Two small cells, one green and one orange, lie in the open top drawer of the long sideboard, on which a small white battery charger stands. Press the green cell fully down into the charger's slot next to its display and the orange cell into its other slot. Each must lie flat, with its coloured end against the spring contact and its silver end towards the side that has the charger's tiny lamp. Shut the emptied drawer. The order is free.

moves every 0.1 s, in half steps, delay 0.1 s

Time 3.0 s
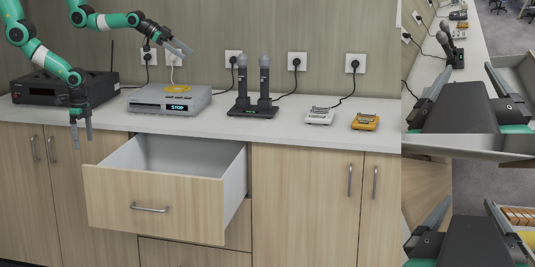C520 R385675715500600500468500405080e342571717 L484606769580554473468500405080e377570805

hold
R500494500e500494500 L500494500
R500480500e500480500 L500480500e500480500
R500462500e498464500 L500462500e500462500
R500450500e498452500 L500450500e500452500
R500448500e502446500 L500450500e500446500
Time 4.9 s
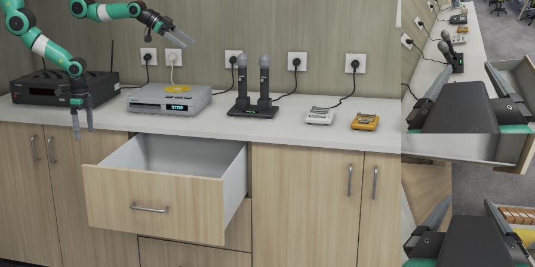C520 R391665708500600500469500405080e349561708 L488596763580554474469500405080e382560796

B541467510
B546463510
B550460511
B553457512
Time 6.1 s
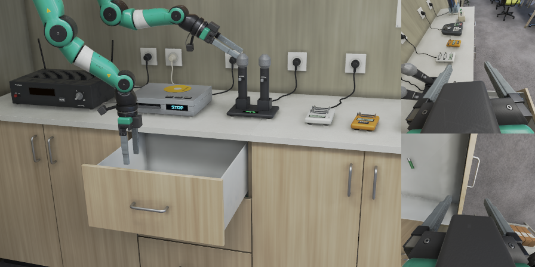C520 R443665647500600500479500402080e402561642 L535596711582554482479500402080e426560733

B541467510
B535471508
B529477506
B523482505
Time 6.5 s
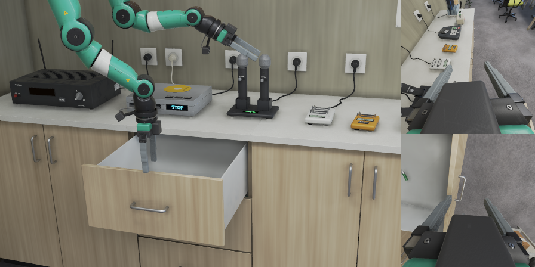C520 R458665632500600500481500402080e415561627 L547596699583554484481500402080e437560719

B516488504
B508493502
hold
hold
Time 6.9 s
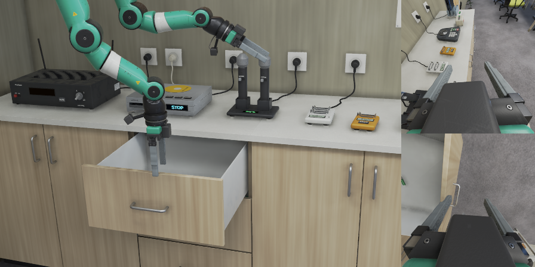C520 R463665627500600500482500402080e419561623 L552596695583554485482500402080e441560715

hold
hold
hold
R499500496500500494500 L487518507501500504496
R498498490500500485500 L472538513502498508492
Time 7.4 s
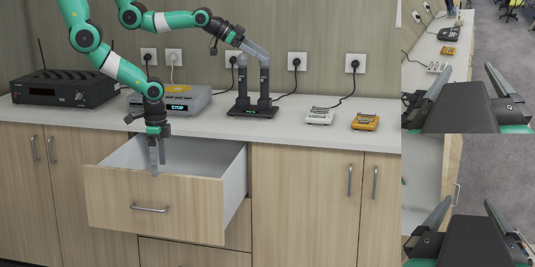C520 R462665627500600500482500402080e419561623 L552596695583554485482500402080e440560715

R494490483502500475500 L446568524501496514500
R490480478501500465500 L430588532502494516493
R487464474500500459500 L417598537503494520500
R484450475498500457500 L408600537503494520496
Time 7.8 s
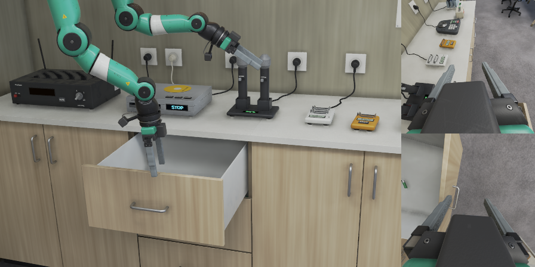C520 R462663624515599501482504402080e403563621 L543607699579560487484500401068e434562717

R484432475498500457500 L404596536503494522500
R482418476495500456500 L400594535503494522496
R479400474493502456500 L397590534503494522500
R477388475493502456500 L395588532503494520495
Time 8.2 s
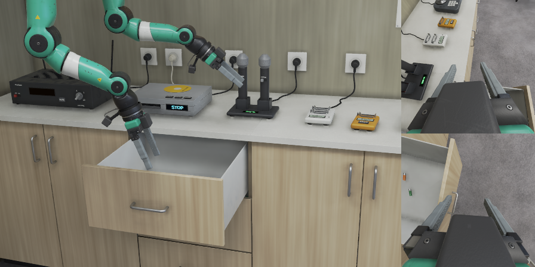C520 R459652620538592500484506402080e381561621 L527624705571570491488500401060e424563718

R478376477492502459500 L390584531503494520500
R478370479492502459500 L386580532503494520496
R481366482490502461500 L384576531501494522500
R481364482489502464500 L381572528501494522496
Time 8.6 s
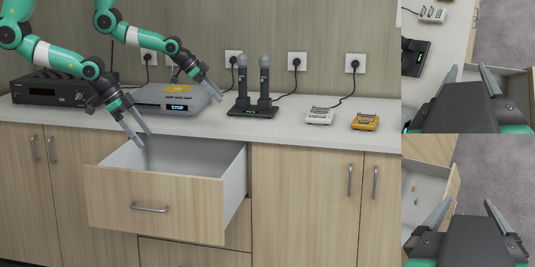C520 R455632616558581495484506401080e362553624 L509638710563577494491500400051e414563719

R484364484489502466500 L379568526501494522500
R484362484490502467500 L376564523503494522496
R484362485488502470500e430438517 L374560523503494522500
R484366487489502472500e437438512 L375554521501494520496
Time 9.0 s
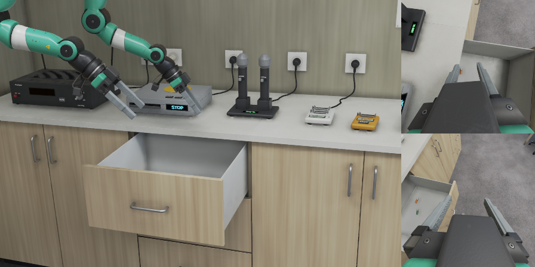C520 R452609614572568490484503401080e349543628 L488649714553585497494500400043e404562720

R489384488490502476500 L391544517500496518500
R492410492493502481500 L414532511500496515500
R497444495 L448520507
hold
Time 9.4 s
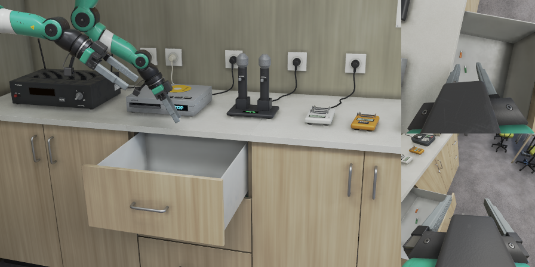C520 R449590612580558486483500402080e342536629 L471656717544590498497500400039e397561720

R500492498499500496500
hold
hold
hold
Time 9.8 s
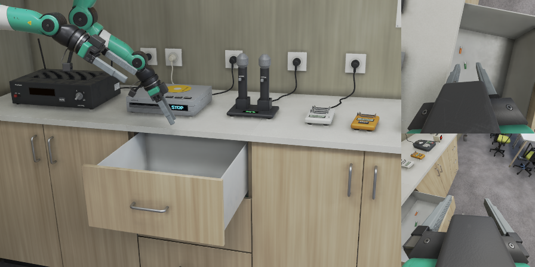C520 R449588612581556485482500402080e341535629 L469657717544590498497500400039e397560720

R500502500
R500508500e502510508 L500508500e500510502
R500520500e502520508 L500518500e500520502
R500532500e502534508 L500532500e500534502
R500542500e500544502 L500542500e500544502
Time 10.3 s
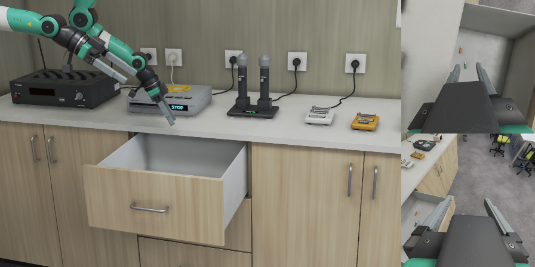C520 R449590612581556485482500402080e341538630 L469659717544590499497500400039e397563720

R500554500e502552500 L500554500e502552501
R500564500e502558500 L500564500e508556500
R500564500e502558500 L500564500e508556500
R500560500e502556500 L500560500e504554501
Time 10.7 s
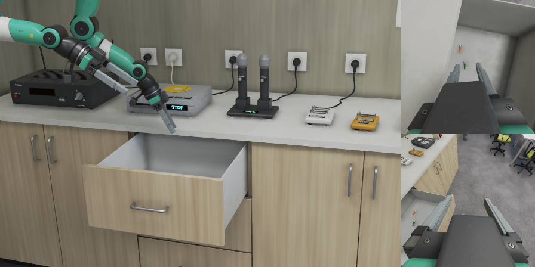C520 R449600612581556485482500402080e342547630 L469668717544590499497500400039e398572720

R500554500e500554500 L500554500e500554502
R500554500e500554500 L500554500e500554502
R500554500e500554500 L500554500e500554502
R500552500e500554500 L500554500e500554502
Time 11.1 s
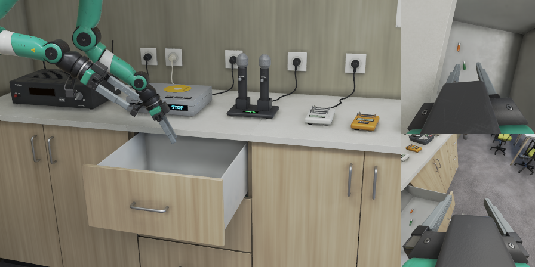C520 R449609612581556485482500402080e342556630 L469678717544590499497500400039e398581720

R500554500e500554500 L500554500e500554502
R500552500e500554500 L500552500e498554500
R500554500e500554500 L500554500e500554500
R500552500e500554500 L498552500e498554500
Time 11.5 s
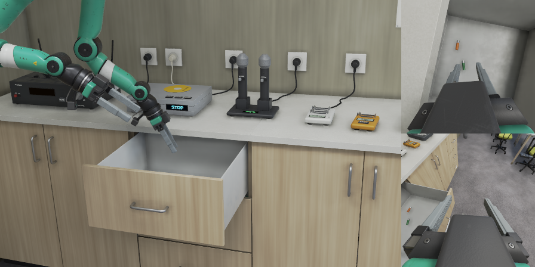C520 R449618612581556485482500402080e342565630 L469687717544590499497500400039e398590720

R500554500e500554500 L498554500e500554502
R500554500e500554500 L500554500e500554502
R500556500e500556500 L500556500e502554501
R500554498e500556500 L500556500e500554502
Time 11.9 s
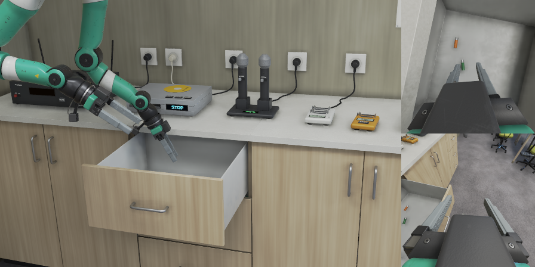C520 R449627612581556485482500402080e342574630 L469696717544590499497500400039e398599720

R500554498e500556500 L500554500e498554500
R500554500e500556500 L500554500e498554500
R500554500e500556500 L500552500e498554500
R500554500e500556500 L500554500e500554502
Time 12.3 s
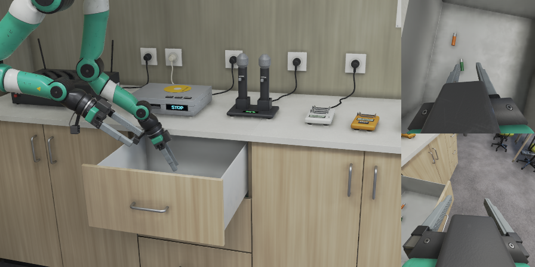C520 R449636612581556485482500402080e342583630 L469705717544590498497500400039e398608720

R500554500e500554500 L500554500e500554502
R500552500e500554500 L500554500e500554502
R500548500e498552500 L500548500e496552501
R500538500e498548500 L500538500e490548502
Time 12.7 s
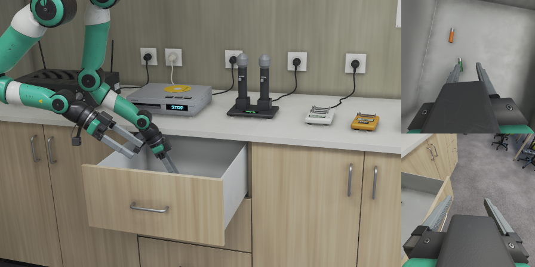C520 R449645612581556485482500402080e342592630 L469714717544590499497500400039e398617720

R500526500e498536500 L500526500e492536502
R500514500 L500514500
hold
hold
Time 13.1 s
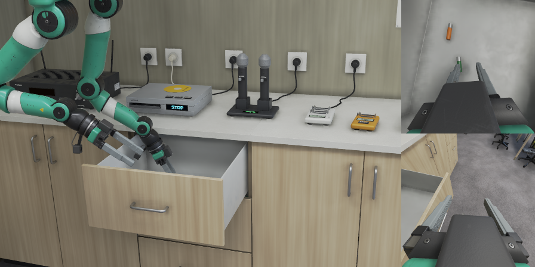C520 R449649612581556485482500402080e341596630 L469718717544590498497500400039e396622720

hold
L505510513
L510520524
L513534536502498500500
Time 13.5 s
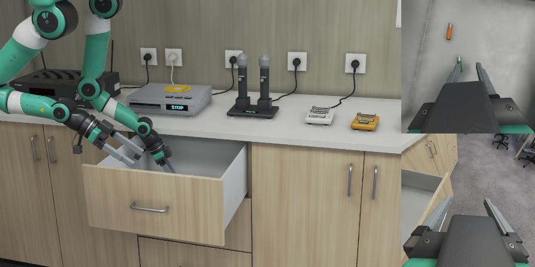C520 R449649612581556485482500402080e341596630 L470719719544590498497499400039e398622718

L514542538
L510546533
L506544523500498502500
L503536512
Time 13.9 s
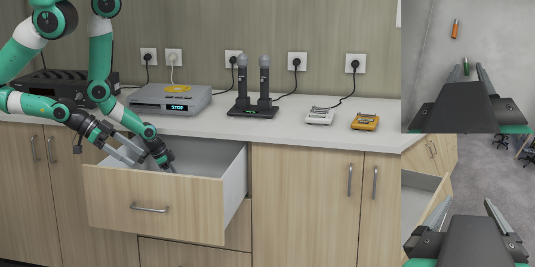C520 R449649612581556485482500402080e341596630 L472727724544590499498500400039e406624717

L499526504
hold
hold
hold
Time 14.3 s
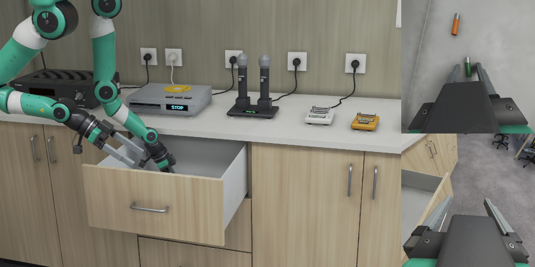C520 R449650612581556485482500402080e341596630 L472730725543590499499500400039e410624717

L500502502500500500462
hold
hold
L500500500
hold
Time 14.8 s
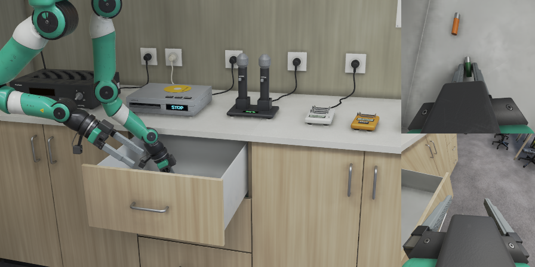C520 R449650612581556485482500402080e341596630 L472730725543590499498500400014e410624717

hold
L500498500
L500490500
L500480498
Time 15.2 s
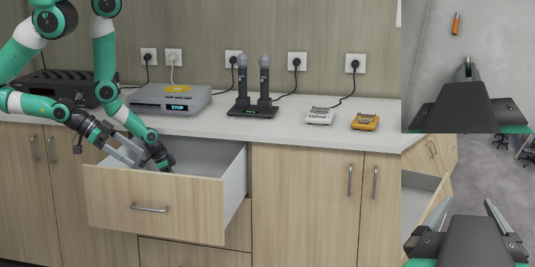C520 R449650612581556485482500402080e341596630 L472730725543590499498500400013e410624717

L498466490500502500500
L493454481
L487448466
L484450454
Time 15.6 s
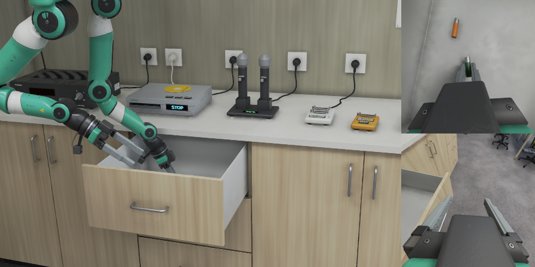C520 R449650612581556485482500402080e341596630 L471723722543590499498500400013e402623717

L488464462
hold
hold
hold
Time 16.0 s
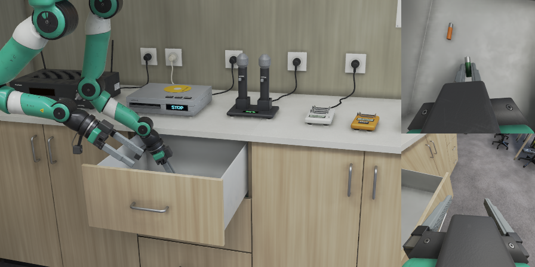C520 R449650612581556485482500402080e341596630 L469718717543590499498500400013e397622720

L500500498
hold
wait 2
R500498500 L500498500
R500492500e500492502 L500492500e500492500
